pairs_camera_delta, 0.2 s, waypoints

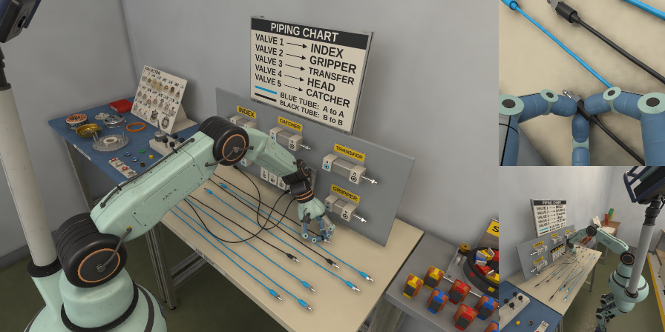R 252 247 1070, 41 90 12, -59 16 79, 11, tips 0 -15 132, 14 4 132, -11 5 132. Base. Camera 799, 0 -84 -55

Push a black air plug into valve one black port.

position x=+1 y=+2 z=+1 rotation rx=+0.0 ry=+0.1 rz=-0.2 grip=-11 thumb thumb_x=+0 thumb_y=+4 thumb_z=-2 index index_x=-6 index_y=+0 index_z=-4 middle middle_x=+7 middle_y=-2 middle_z=-4 | base forward=+0 left=+0 turn_left=+0.0
